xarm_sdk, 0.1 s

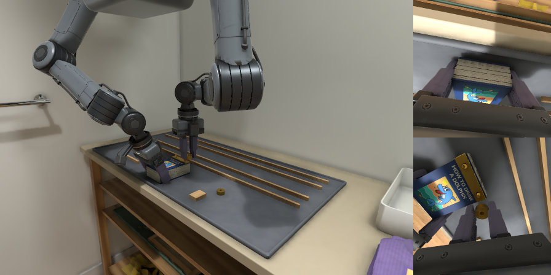R 137 -38 82, 0 0 -100, 97 -24 0, 24. L 44 11 23, 39 -1 -92, 2 100 0, 84. Base. Camera -378 -634 372, 68 68 -28, 71 -71 1
right.set_servo_cartesian([137.1, -37.9, 82.2, -180.0, 0.2, 76.3])
right.set_gripper_position(217)
left.set_servo_cartesian([43.6, 10.7, 23.0, -179.8, 23.0, 178.9])
left.set_gripper_position(760)
base.move(0.0, 0.0, 0.0)

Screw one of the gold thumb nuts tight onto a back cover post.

right.set_servo_cartesian([138.2, -32.2, 82.6, -180.0, 0.1, 83.6])
right.set_gripper_position(146)
left.set_servo_cartesian([43.7, 10.9, 22.7, -179.8, 23.0, 179.0])
left.set_gripper_position(642)
